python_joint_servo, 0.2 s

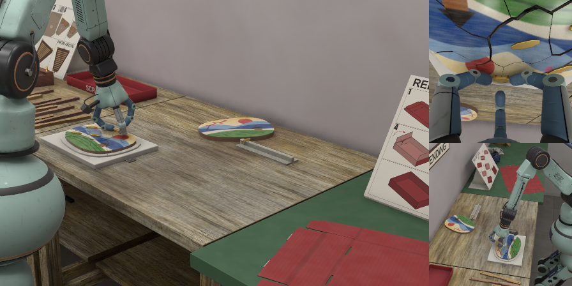R joints -32 32 122 -62 13 21, 390 224 33, 26 0 -97, 32 94 9, 31, tips 0 -24 132, 22 13 132, -18 10 131. Torso joints 277. Base. Camera -548 -1307 660, 60 72 -35, 77 -64 1
arm.servo_j([-0.563, 0.564, 2.124, -1.089, 0.231, 0.367])
arm.gripper.move(0.031)
arm.move_thumb(0.000, -0.024, 0.132)
arm.move_index(0.022, 0.013, 0.132)
arm.move_middle(-0.018, 0.010, 0.131)
torso.move(0.277)
base.move(0.000, 0.000, 0.000)

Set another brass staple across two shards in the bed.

arm.servo_j([-0.562, 0.565, 2.123, -1.093, 0.230, 0.371])
arm.gripper.move(0.027)
arm.move_thumb(0.000, -0.022, 0.131)
arm.move_index(0.019, 0.009, 0.131)
